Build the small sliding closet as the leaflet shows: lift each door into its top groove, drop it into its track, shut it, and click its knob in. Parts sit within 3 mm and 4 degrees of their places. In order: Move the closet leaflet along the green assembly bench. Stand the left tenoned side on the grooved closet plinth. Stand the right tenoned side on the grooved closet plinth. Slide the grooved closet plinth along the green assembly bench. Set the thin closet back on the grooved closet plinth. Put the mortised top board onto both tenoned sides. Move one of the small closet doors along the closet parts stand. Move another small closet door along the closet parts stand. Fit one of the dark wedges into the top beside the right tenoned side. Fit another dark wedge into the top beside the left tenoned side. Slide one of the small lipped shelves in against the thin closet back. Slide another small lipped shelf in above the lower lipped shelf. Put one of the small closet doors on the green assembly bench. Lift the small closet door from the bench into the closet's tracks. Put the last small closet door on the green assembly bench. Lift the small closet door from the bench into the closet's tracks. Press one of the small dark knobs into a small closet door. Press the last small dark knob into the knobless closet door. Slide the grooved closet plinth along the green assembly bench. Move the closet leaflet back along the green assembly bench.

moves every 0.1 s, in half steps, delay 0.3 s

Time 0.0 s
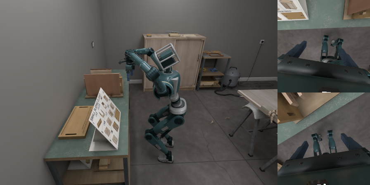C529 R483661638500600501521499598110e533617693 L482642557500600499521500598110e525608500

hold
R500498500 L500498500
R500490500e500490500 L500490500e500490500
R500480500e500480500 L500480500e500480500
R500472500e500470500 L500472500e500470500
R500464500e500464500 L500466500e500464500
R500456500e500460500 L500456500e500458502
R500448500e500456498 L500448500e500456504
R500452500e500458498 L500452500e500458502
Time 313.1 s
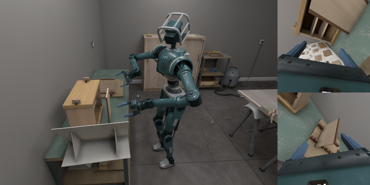C529 R451665587411544509462415537110e486626657 L467671473404529499528594520110e583622441

R488538406520484525500e500526406 L447542533480496526500
R483538407520484522500e508524410 L464530525485498519500
R481538404520482522500e515522412 L483516514492498509500
R480540406520482522500e522522414 L495506504
R481538414520484520500 L498502501
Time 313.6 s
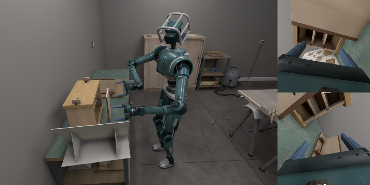C529 R449675561402518500482403516110e483634629 L452683482400502491502600502110e567648454

R485526438514488512500 L500500500500500500500
R492514471506494505500
R497508492
hold
hold
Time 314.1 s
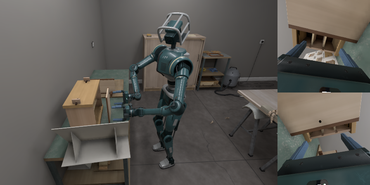C529 R445683539401501488499400499110e489640607 L450684483400500490500600500110e565651457

hold
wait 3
R497500500 L498500501
hold
hold
hold
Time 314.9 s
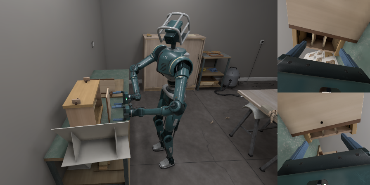C529 R444684539401502488499400499110e490640607 L450684483400500490500600500110e565651457

E496500
E476500
E447500
E420500
E408500
E419500
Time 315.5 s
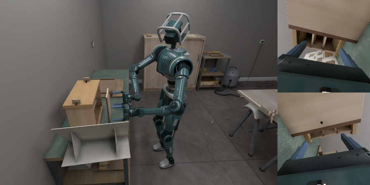C529 R444684539401502488499400499110e490640607 L450684484400500490500600500110e565651457

E448500
hold
hold
hold
hold
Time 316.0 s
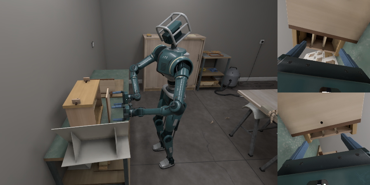C529 R444684539401502488499400499110e490640607 L450684484400500490500600500110e565651457

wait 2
R482496496501500503500 L479500503
R463492489 L459502507501498498500
R455494488499500502500 L453502507
R460498490 L458502505
R474500490 L471498504
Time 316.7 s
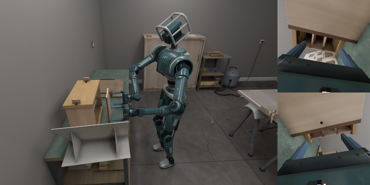C529 R443684538401501488499400499110e490640606 L449684484400500490500600500110e563652458

R487500490500500500500 L485500508
R496500489 L493500510
R499500488 L497500512
hold
R502500496
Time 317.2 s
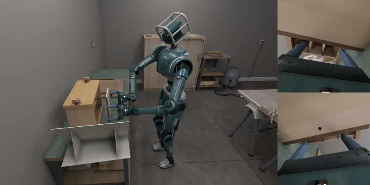C529 R434683535401500488500400499110e491640603 L439684486401501490501600500110e556654462

L500500504
hold
R502500496
hold
L497498505
R493494501502500496500 L489494508500502496500
R480486504502500490500e483476512 L480486515502502492500
R464484512502498486500e475468519 L466484521501502487500
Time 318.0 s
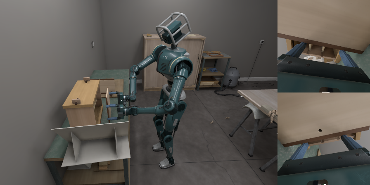C529 R433683534401500489500400499110e491640602 L439684487401501489501600500110e556654463

R454488518501498483500e477468527 L452488526501502483500
R449492518501498483500 L447492528502500481500
R451492515502498486500 L450494523503500484500
R457494506502498492500 L457494515502502492500
R463494498 L464494507
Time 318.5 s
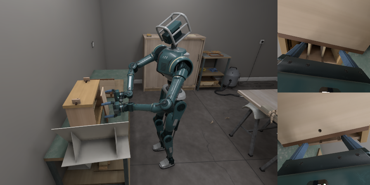C529 R423681538401513489487401498110e486634608 L428682491402514489514599501110e547651465

R468494494 L466496502
R472496494500500500500 L471496502
R482498496 L480498504
R494498495 L491498505
hold
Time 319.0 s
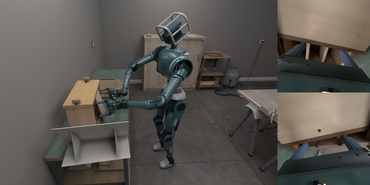C529 R413680539402517489483401497110e486632608 L419681491402518489518598502110e540649469

R502498496 L500498504
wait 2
R503496499 L499496506500502500500
R504494500500500500500 L499494506500504500500
R503492499 L499492506
R502488496 L500490504
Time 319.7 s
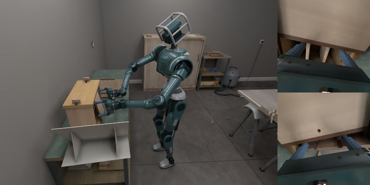C529 R412679539402517489483401497110e486632606 L417681491402518489518598502110e538649471

R502486496 L500486504
R501486498 L499486506
R501486498 L499486506
R502486496 L500488504
L500492504
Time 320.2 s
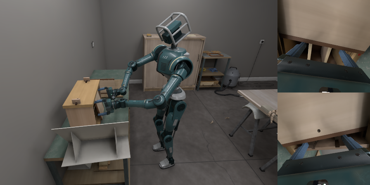C529 R412677539402517490483402497110e485631607 L417678492402518490518598502110e538648470

hold
hold
R501496498499498502500 L499496506
R499494497 L499494506499500502500
R497494496499500506500 L497494505499500506500
R494496495499500511500 L493496506500502509500
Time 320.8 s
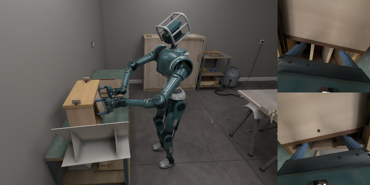C529 R412675539402517490483402497110e485630608 L416677492402518490518598501110e537647469

R493498497499498511500 L489498504499502511500
R493496497498498510500 L489496504499502511500
R493496497498498510500 L491498505499502511500
R494498495500500509500 L492498503499500511500
R494498495500500509500 L492498503500500509500
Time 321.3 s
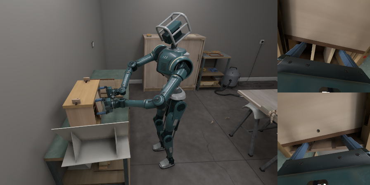C529 R410675539401511490489401498110e485631607 L415676492401512490512599501110e537649472

R493498497500498509500 L492498503498502508500
R495498497498498508500 L493498506498502508500
R495498497498500508500 L493498506499500506500
L496500505500500504500
hold
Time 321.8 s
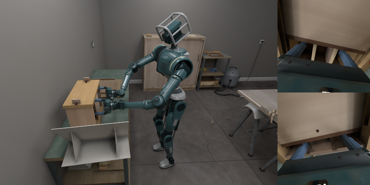C529 R408674539401503489497400499110e487634604 L412675491401503490503600500110e536652476

hold
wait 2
R502496496 L500496504
R502494496499500502500 L500494504
R505492498501500503500 L502492505499504502500
R508494497501500503500 L502494505
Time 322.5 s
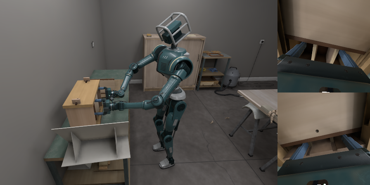C529 R407674539401499489501400499110e488635602 L411675491401500489500600499110e535653478

R505496498 L502496505
hold
R504498497 L500498504499502502500
hold
hold
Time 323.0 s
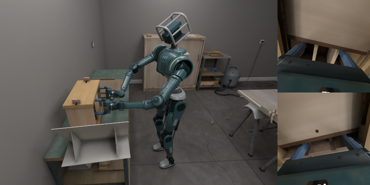C529 R407673539400498490502400499110e488635603 L412674491400499491499600499110e536653477

hold
hold
R500496496501500503500 L501496503499500502500
R500496496500500504500
R500498496500498504500 L498498504500500504500
R499500497
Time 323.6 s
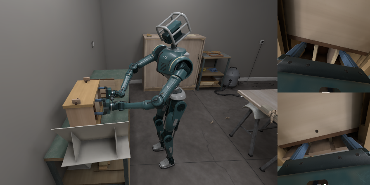C529 R408673539400498490502400499110e488634603 L412674491400499491499600499110e536653477

R499500497
L500498504
hold
hold
R501498498499498502500 L500498504499500502500
hold
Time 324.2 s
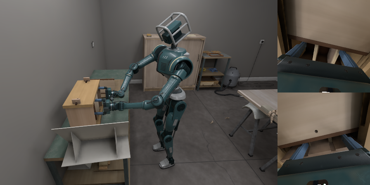C529 R407673538401496490504400499110e489635602 L411674491401496490497600500110e535653478

R500502500 L499500506499502502500
R501506498 L499504506
R501508498 L498506504
R501506498 L500506504
L500504504
hold
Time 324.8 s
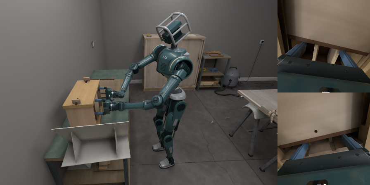C529 R407673539401495489505400500110e489636601 L411674491401495490495600499110e535653479

R501502498
hold
hold
R500502500 L500502500
R505502503e495494502
R528500506e486490516 L501500498
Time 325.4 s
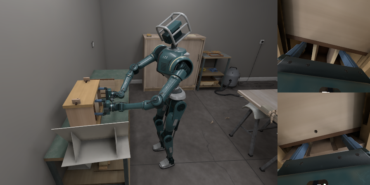C529 R407674539401495489505400500110e490636601 L411675491401495490495600499110e535654479

R549498508e484490530 L500500500
R560500508e487494527 L499500511
R562500509 L498500523
R558500507 L498500528
R552500507 L497500525
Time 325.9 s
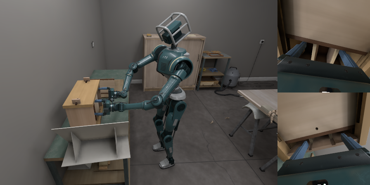C529 R416674540401495489505400500110e487634606 L411675492401495491495600499110e535654479

R533500505 L498500519
R514500502 L499500511
L499500506
hold
hold
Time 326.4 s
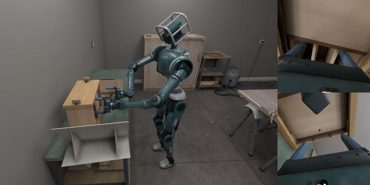C529 R428674541401495489505400500110e486635609 L411675497401495490495600499110e534655482

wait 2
R502490529487506494460 L511500496
R504482557475510486460e480482552 L524500491
R504480568473512483460e480478561 L550500492
R503480565473512483460 L573500499
R503480563470512484460 L584500500e566506449
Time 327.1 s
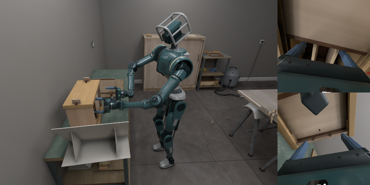C529 R428674544400497491503400504107e485635612 L411675498401495491495600499110e535655481

R504482562472514485460 L583494497500500496500e562496447
R503484559473514483460 L584482486502500486500e564478435
R504486553473512483468 L581468474503500475500e559450422
R502488547472512485500 L581462469504502467500
R502492543470514484500 L581460469505502465500
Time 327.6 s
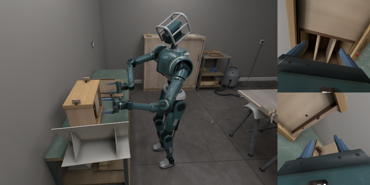C529 R429668562401512502489406531062e482630629 L431675497400497491497600499110e550657469

R502494538473514483500 L582464470504502464500
R501494536473514483500 L584462466504502464500
R503496532472512485500e505492536 L584462466505502465500
R503498532472512485500e506492534 L584460466505500465500
R501496531471514482500 L587458466506500463500
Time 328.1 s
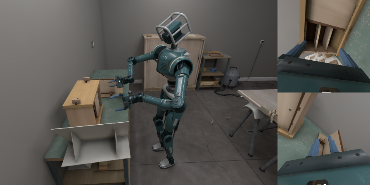C529 R430665575405530508479420557030e483629643 L454665489404527492527596503110e566638449

R502496529471514482500 L588458464506500463500
R503496530473514483500 L587458466505500465500
R504496535473514483500 L587458466507498466500
R504494539472514485500 L589458465508498464500
R505494542472512485500 L591462465505498465500
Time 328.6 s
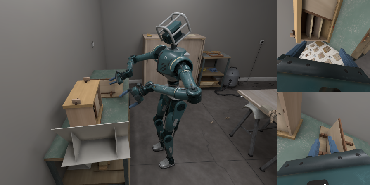C529 R431664584413548509477443579030e485628653 L478655480419558495558581507110e584614440

R505492546473512483500 L593466466505496465500
R506490549474514481500 L596468465505496465500
R505492551473514483500 L598472464503494466500
R507492552473514483500e532480555 L601474463503492466500e560480528
R507490552473514483500 L603478464503492466500e557486529
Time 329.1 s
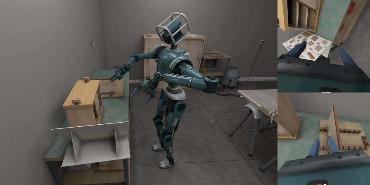C529 R432662596424565504481472594030e492626668 L506644470445584498583555513110e608598444

R506490545476512485500 L602480462500492467500
R504494529485508491500 L599480463500492467500
R500496513 L589482466501492470500
R500500504499500497500 L557488478500494480500
L526494488
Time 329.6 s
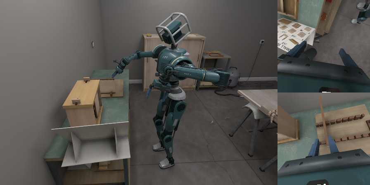C529 R434660608434575496490496599030e499622679 L531638462471596497594529519110e621593451

L509496495
L504498497501500498500
hold
hold
hold
